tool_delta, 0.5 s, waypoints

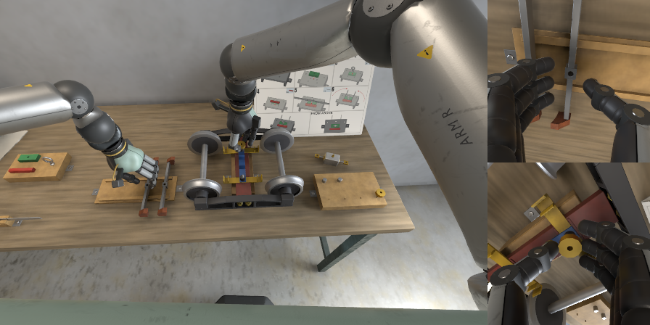R -7 558 475, -1 100 0, 48 0 88, 24, tips 0 -20 145, 23 19 146, 0 21 147, -23 19 146. L -309 615 377, 12 99 0, -99 12 -5, 32, tips 0 25 145, 23 -24 146, 0 -24 147, -23 -24 146. Base. Head 1 54. Camera 678, 0 81 58, 100 0 0

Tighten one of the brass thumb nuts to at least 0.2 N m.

R499499500500500504481t500525489i500488496m500484495r500487496 L500500500500500500501t500500500i500500500m500500500r500500500 B500500500 E500500
